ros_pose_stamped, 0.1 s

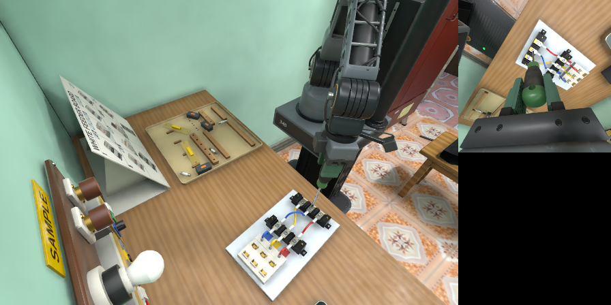R 367 261 1022, 1 4 -100, 65 76 3, 31. Base. Camera 796 447 1484, -41 -56 -72, -81 58 0
pose: {position: {x: 0.3669, y: 0.2612, z: 1.0217}, orientation: {x: -0.345, y: -0.938, z: -0.019, w: 0.003}}
gripper: {position: 0.0309}
base: {forward: 0.0000, left: 0.0000, turn_left: 0.000}

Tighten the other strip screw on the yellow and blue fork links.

pose: {position: {x: 0.3670, y: 0.2614, z: 1.0146}, orientation: {x: -0.304, y: -0.952, z: -0.019, w: 0.004}}
gripper: {position: 0.0217}
